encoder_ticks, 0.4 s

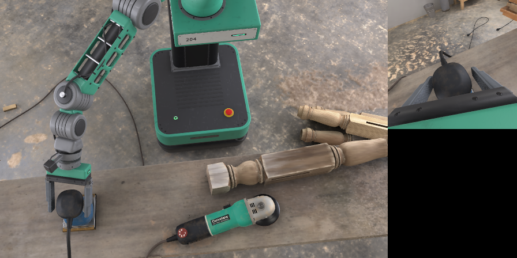R joints 44 56 30 33 -22 18 -15, 708 -463 103, 69 -18 -70, -25 -97 0, 96. Torso joints 497. Camera 1019 -131 1243, -42 4 -91, 11 99 0
2554,2680,2394,2421,1795,2256,1881,96,497

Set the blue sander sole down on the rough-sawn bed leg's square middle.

2555,2680,2394,2421,1793,2256,1881,39,497
